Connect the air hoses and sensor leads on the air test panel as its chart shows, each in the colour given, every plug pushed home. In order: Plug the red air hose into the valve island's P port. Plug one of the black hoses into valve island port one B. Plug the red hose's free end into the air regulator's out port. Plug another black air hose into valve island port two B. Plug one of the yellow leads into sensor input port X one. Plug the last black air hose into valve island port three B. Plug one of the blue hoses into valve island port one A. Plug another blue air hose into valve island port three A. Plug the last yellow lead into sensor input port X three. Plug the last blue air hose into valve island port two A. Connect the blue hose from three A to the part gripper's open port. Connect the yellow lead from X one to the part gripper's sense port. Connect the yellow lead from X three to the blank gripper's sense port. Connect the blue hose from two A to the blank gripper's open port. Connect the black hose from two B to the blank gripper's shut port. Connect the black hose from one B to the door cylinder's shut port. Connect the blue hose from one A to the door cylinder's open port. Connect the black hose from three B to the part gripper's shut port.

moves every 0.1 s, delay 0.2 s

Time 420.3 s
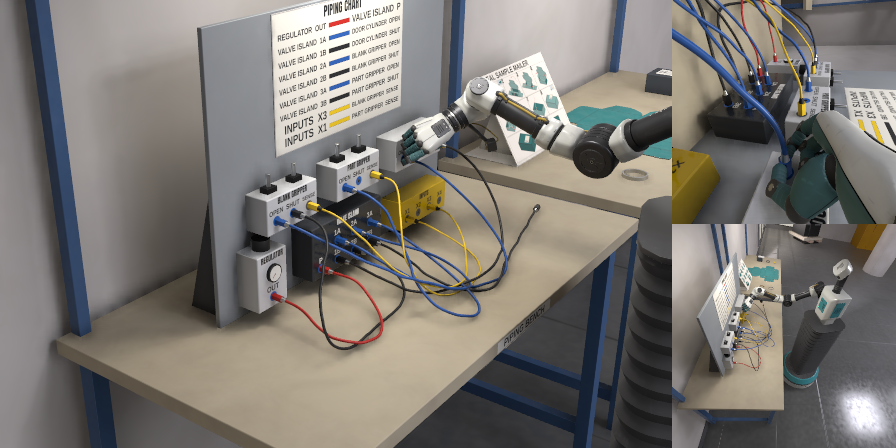C524 R538686769432566532453494412000t523536605i519559608m506545563r490543556l478541551e642665729

R499494503
R501495500
R503497498
R505498496
R505498496
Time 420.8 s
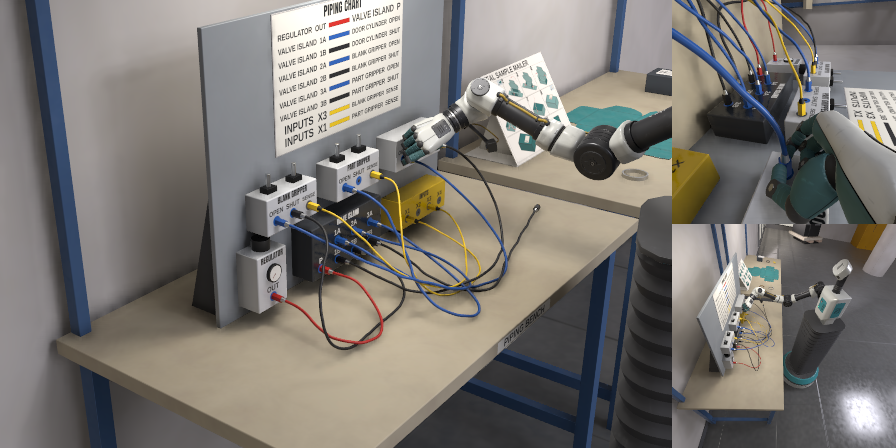C524 R538686769432565533453494412000t523536606i519558608m506545563r490543556l478541551e643666729

hold
hold
R502497498
hold
Rt501523483i506476481
hold
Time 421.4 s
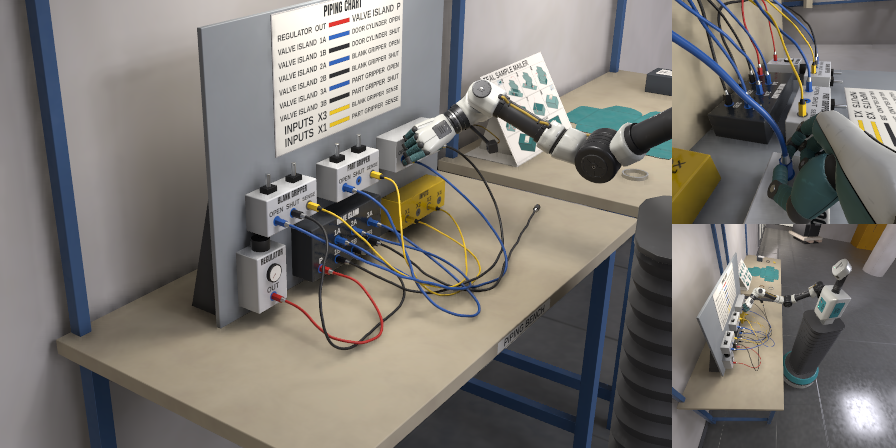C524 R539686769432565533452494412000t521536606i518558609m506545563r490543556l478541551e644668728

Rt501521487i505479484
Rt500509495i502490495
Rt500499500i500501500
Rt500497500i500503500
Rt500496500i500504500
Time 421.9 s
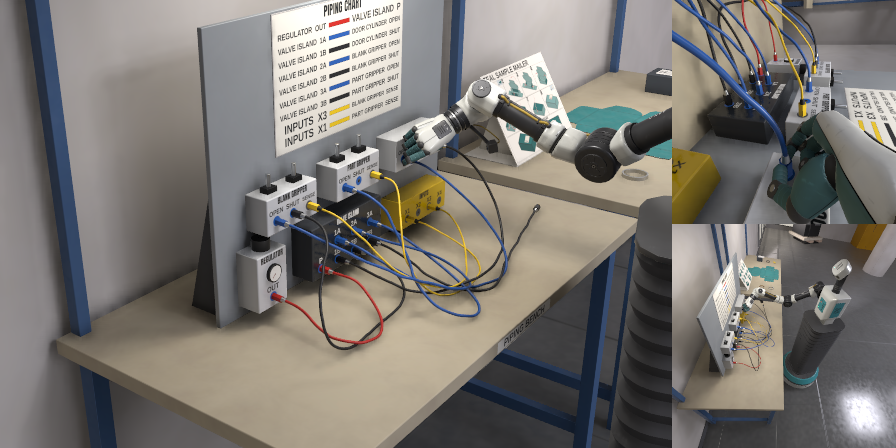C524 R539686769432565533452495412001t522536606i518558609m506545563r490543556l478541551e644668728

Rt498491501i499507499m500499504r500499502l500500502
Rt497494501i499506499m500498507r500498506l500499503
Rt497497500i500503499m500499508l501498506
Rt498500499i500500499m500500506
R502496497m500501504r500500502l500500503
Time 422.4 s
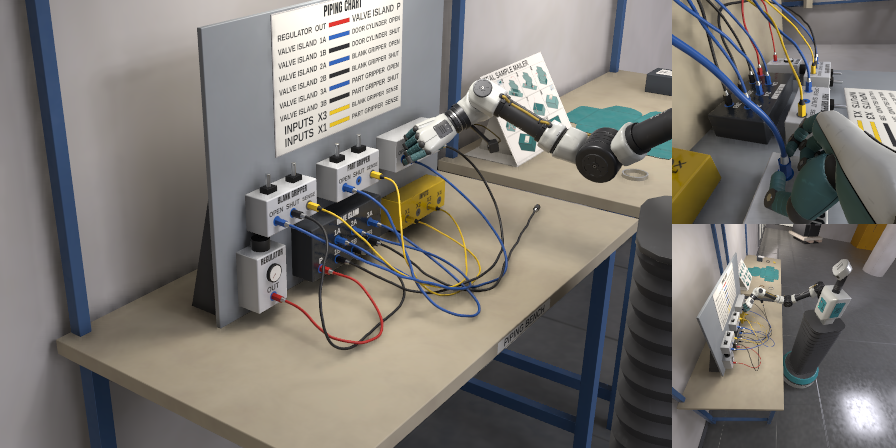C524 R539686769432565533452495412012t520527607i517566608m506543567r490541559l478541553e644668728

R505492495r500500502l500500502
R509488495m500500502r500500502
R513484496500501500500r500500502
R519482500500504500500r500500502l501500501
R526481505500507499500
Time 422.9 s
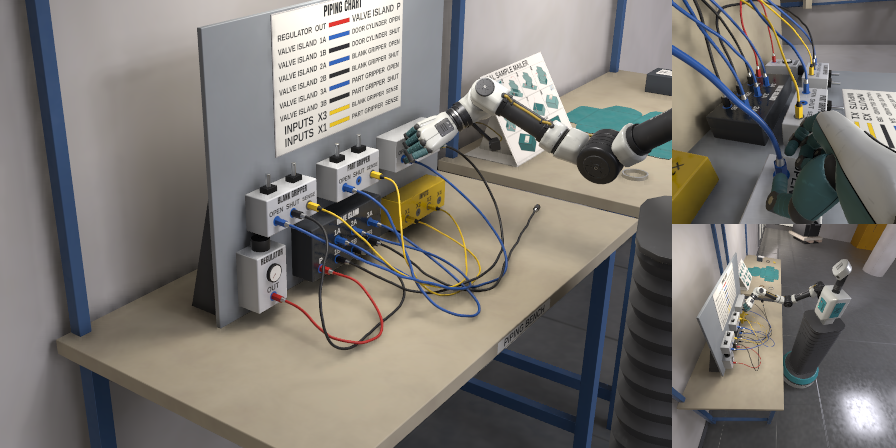C524 R541684768432565533452495412012t518528606i517567608m506543573r490541564l478539558e645669729

R535484512500511499500
R542487518499514499500
R546493523499516499500
R549496527499518499500
R549498528499518499500
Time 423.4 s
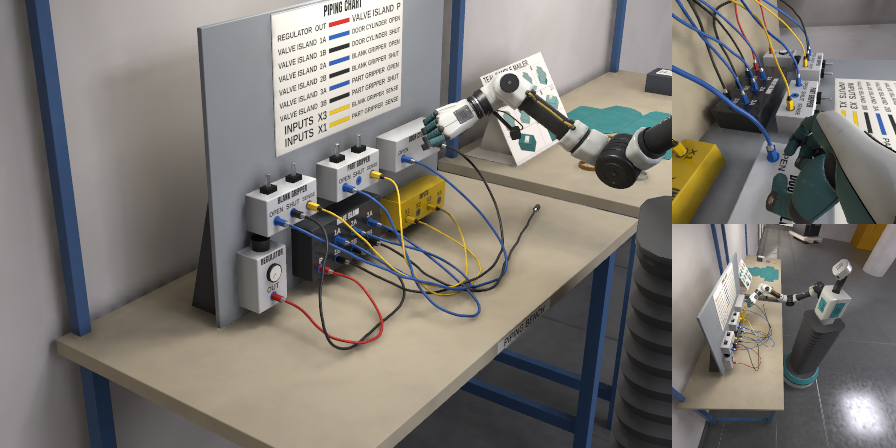C524 R554677772438566542441495420012t518528606i517567608m506543574r490541566l479539559e659673734

R550498528499519499500
R550498528499519499500
R551499528500519499500
R550502528500518499500
R549506527499518499500
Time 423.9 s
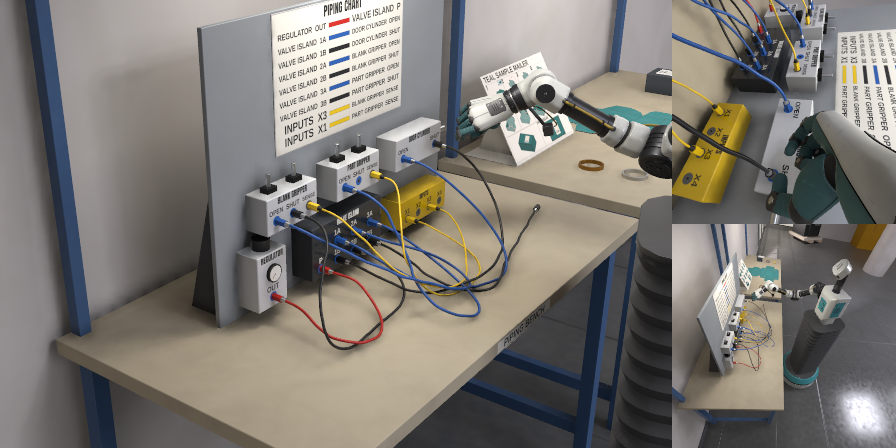C524 R578676787454568557419494441012t518528606i517567608m506543574r490541566l479539559e686670744

R544512525499518499500
R541518523499518499500
R537527521499518499500
R535534520499518499500
R534541519499519499500
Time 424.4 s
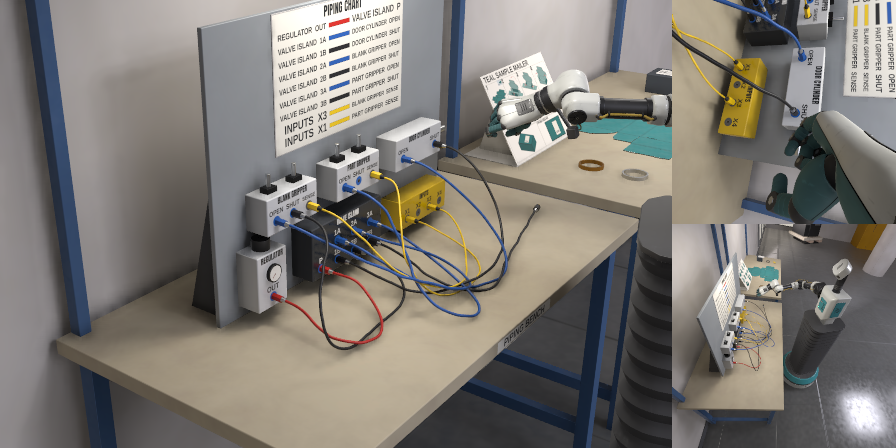C524 R601681800474569567406495467012t518528606i517567608m506543574r490541566l479539559e712647754

R532543518499519499500
R530546516499520498500
R527548515499519498500
R524549513499519498500
R521550512500518499500
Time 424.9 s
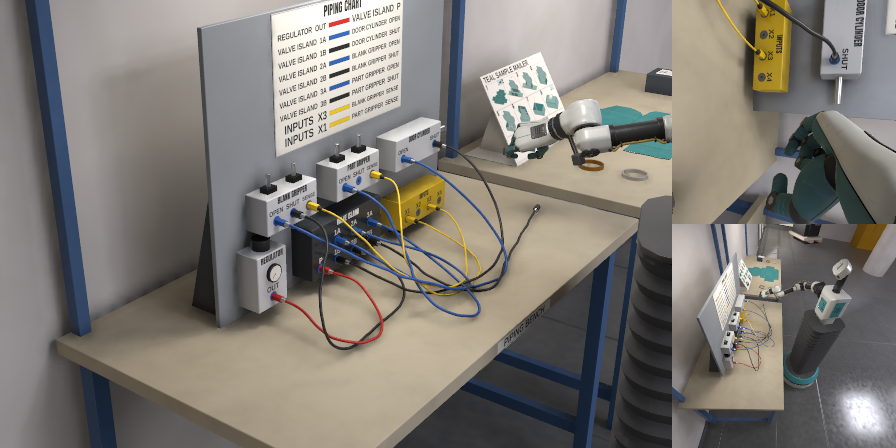C524 R618700810496571570400497497012t518528606i517567608m506543574r490541566l479539559e717655748

R517545509500516499500
R514539507500514499500
R509528505500511499500
R507520503500507499500
R503509501500504500500
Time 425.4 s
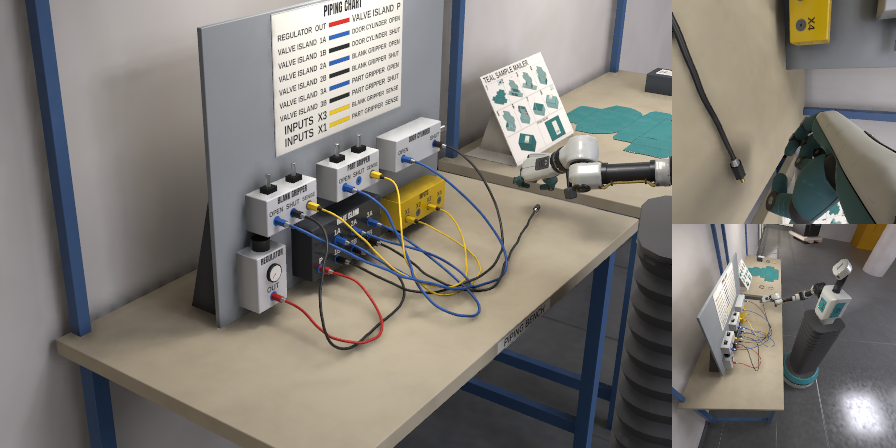C524 R629723816517572567403499525012t518528606i517567608m506543574r490541566l479539559e710676735

R502503500
hold
hold
hold
hold
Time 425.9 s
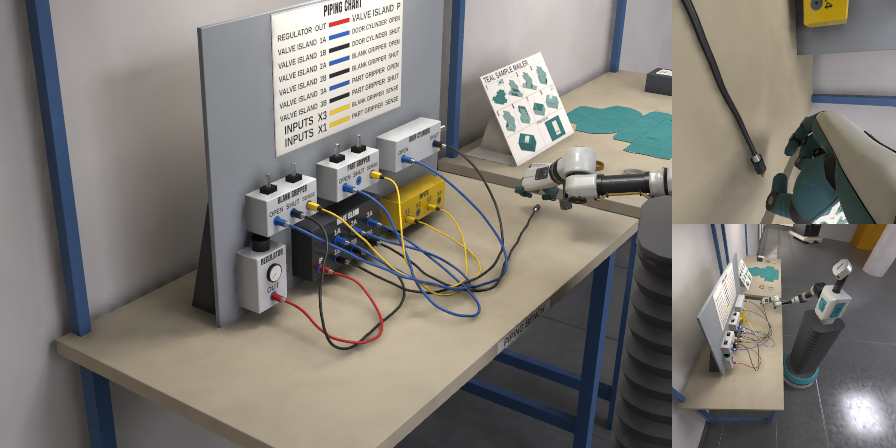C524 R631729817522572566405499532012t518528606i517567608m506543574r490541566l479539559e707680732

hold
R499498500
R498498500
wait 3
R500503501500502500500
R501508503500504499500
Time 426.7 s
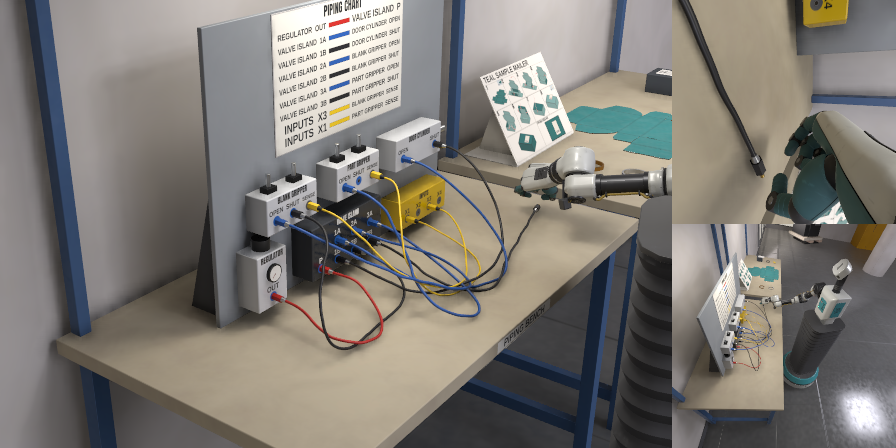C524 R630729817522572566405499532012t518528606i517567608m506543574r490541566l479539559e706680732

R501514504500507499500
R500516505501508499500
R500517503500506500500
R499515501
R500510499
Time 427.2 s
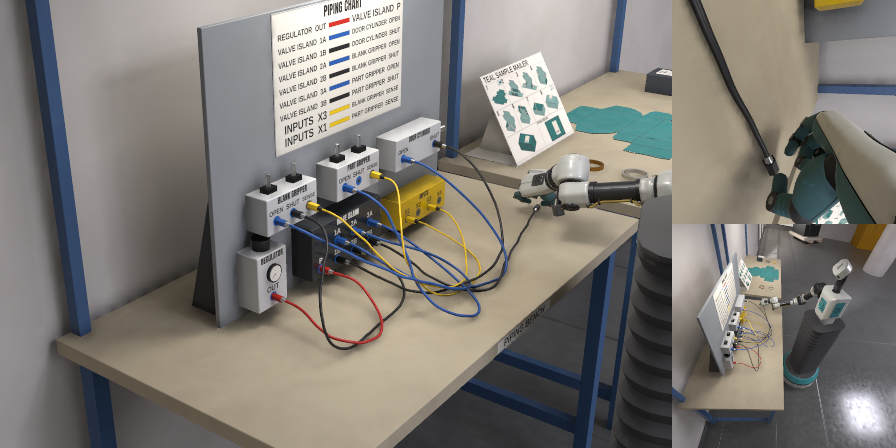C524 R631735819528572564409500540012t518528606i517567608m506543574r490541566l479539559e700683730

R500507498
R500502499501500500500
hold
Rt500500501
Rt500505501i500495501
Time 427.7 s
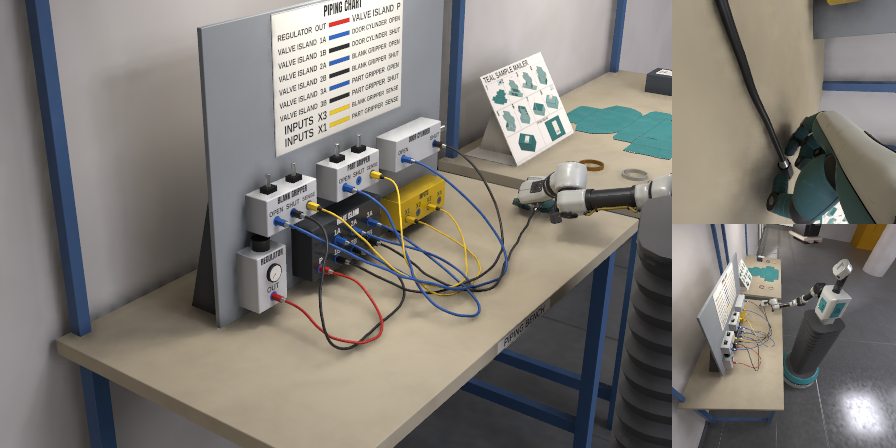C524 R631739819529572564409500541012t517528606i517567607m506543574r490541566l479539559e697685728

hold
Rt501504500i501495500
Ri501494500
hold
Rt500502500i500495500
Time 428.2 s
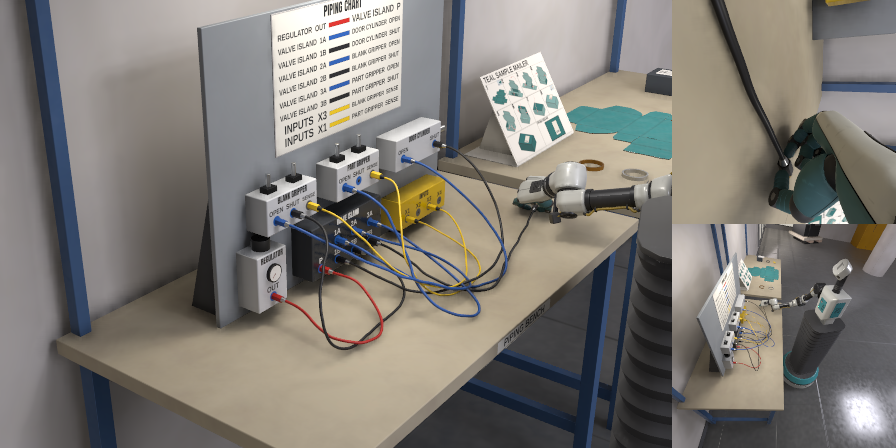C524 R630738819528572564409500541006t517532607i518563608m506543574r490541566l479539559e696685728

Rt501501498i501497498
Rt501509495i502490494m500500497r500500498l500500498
Rt502516491i503484490r500500497
Rt502517491i503484490m500500497r500500497l500500497
Rt502518490i503482490m500500497r500500497
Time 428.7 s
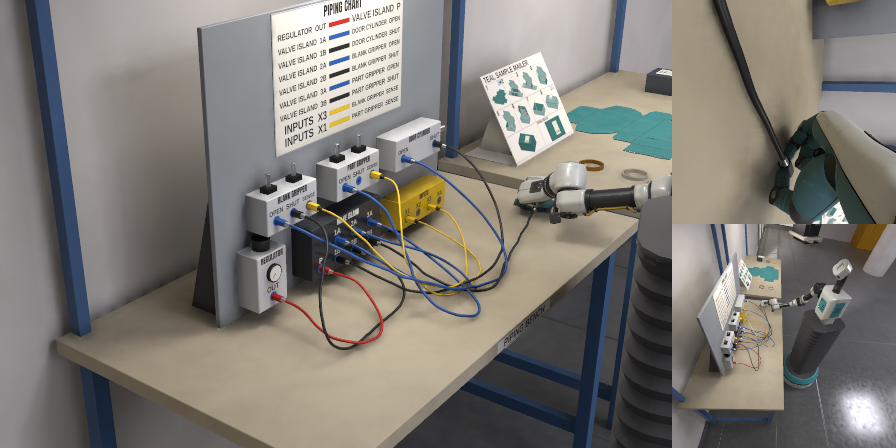C524 R630739819529572564409500541003t518533605i518559607m506543572r490541565l479539558e696685728

Rt502518490m500500497r500500497l501501498
Rm500500497r500500497l501501498
Rm500500497r500500497l500501498
hold
Rm500500497r500501497l500500498
